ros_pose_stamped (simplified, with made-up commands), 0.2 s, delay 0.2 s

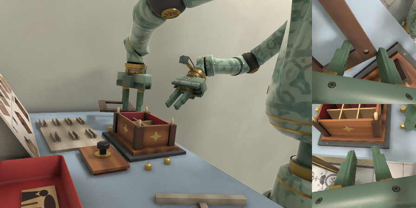R 416 69 99, 20 76 -62, 97 -25 0, 26. L 551 107 65, 1 0 -100, -100 -1 -1, 44. Base. Camera 100 756 231, 48 -86 -18, -86 -50 9
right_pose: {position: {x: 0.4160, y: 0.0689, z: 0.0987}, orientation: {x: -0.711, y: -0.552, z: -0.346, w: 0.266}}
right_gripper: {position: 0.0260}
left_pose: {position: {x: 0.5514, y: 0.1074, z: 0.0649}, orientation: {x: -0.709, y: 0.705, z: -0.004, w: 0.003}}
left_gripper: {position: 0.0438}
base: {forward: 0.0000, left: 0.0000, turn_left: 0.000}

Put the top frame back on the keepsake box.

right_pose: {position: {x: 0.4158, y: 0.0690, z: 0.0986}, orientation: {x: -0.711, y: -0.552, z: -0.345, w: 0.266}}
left_pose: {position: {x: 0.4700, y: 0.1514, z: 0.1206}, orientation: {x: -0.743, y: 0.669, z: -0.002, w: 0.002}}
left_gripper: {position: 0.0338}
base: {forward: 0.0000, left: -0.0001, turn_left: 0.000}
